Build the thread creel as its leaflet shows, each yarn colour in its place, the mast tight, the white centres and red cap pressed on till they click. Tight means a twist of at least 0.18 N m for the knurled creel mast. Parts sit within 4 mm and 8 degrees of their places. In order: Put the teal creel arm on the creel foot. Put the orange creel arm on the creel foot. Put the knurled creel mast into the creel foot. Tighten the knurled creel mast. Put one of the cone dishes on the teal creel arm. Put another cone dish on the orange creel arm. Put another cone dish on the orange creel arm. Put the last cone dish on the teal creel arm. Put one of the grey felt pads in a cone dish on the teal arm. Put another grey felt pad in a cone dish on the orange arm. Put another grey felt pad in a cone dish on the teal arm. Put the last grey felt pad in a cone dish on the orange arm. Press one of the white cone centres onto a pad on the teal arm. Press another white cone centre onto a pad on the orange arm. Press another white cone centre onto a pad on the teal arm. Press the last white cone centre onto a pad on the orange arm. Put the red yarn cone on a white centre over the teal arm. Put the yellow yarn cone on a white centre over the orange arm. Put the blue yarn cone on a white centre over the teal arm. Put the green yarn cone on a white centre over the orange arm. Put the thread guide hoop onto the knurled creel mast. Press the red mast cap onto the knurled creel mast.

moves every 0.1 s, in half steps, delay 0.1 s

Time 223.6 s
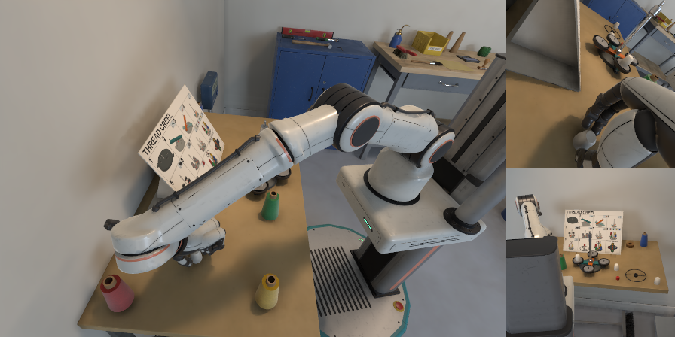C542 R469661338500600499546501589033t521539676i533595678m509593678r486557594l470556585e544557351

Rt500504500i500497500m500496500
Ri500497500m500496500
Rt500504500i500497500m500496500
Rt500499500i500497500m500501500
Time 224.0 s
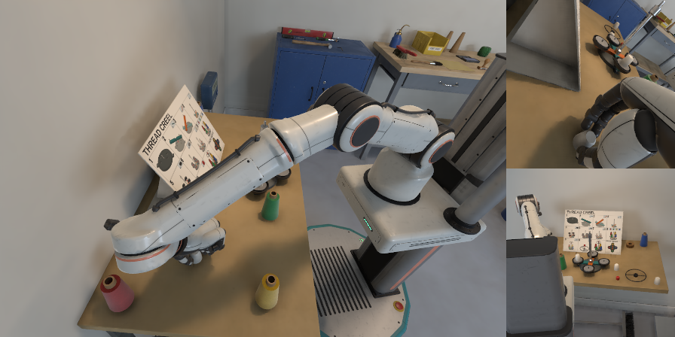C542 R469661338500600499546501589024t521543677i533590678m509588678r486557594l470556585e544557351

Ri500497501
Ri500496501
Rt500501500i501500500
Rt501512497i500496498m499495498r500500498l500500498
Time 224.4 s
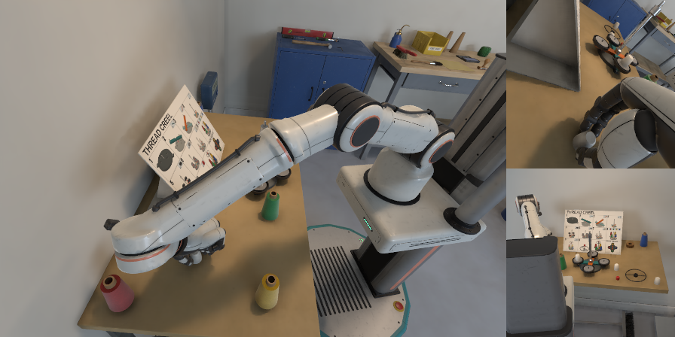C542 R469661338500600499546501589025t521542677i533587679m509589678r486557594l470556585e544557351

Rt502519495i499494497m499492497r500500496l500500496
Rt501513497m500494498r500500496l501500496
R504496503t501514496i498492498m500493498r500500496l501501496
R504484503t501517495i498491497m500491497r500500496l501501496
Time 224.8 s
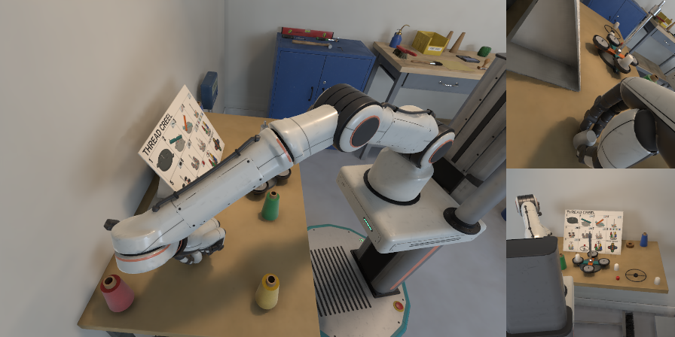C542 R469661338500600499546501589020t522546676i534587678m509588677r486557590l470556582e544557351

R503470505t501519494i498490497r500500496
R512458521500502500500r500501496l500501497
R525454543500504500500r499501496l500501497
R541450567499506498500t502520494m499490496r499501496l500501497
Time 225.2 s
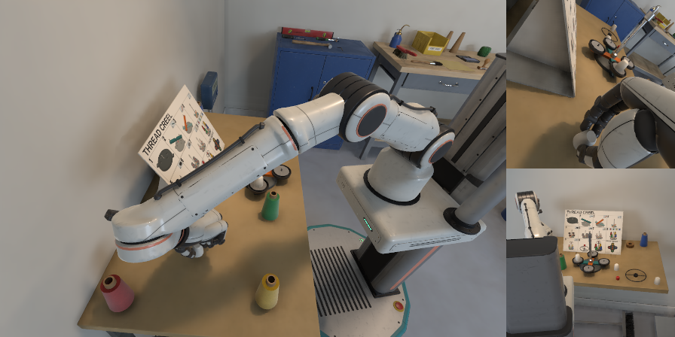C542 R471655341500600499547501588020t521546676i533587678m509587677r487557585l470558577e545552353

R553448583501508497500t502523492i498488496m499489495l500501497
R563448592502508499500t502525491i498487495m499488494r500502498l500501497
R571452595t502527490i498486495m500487494r500502498
R578458596t502526491
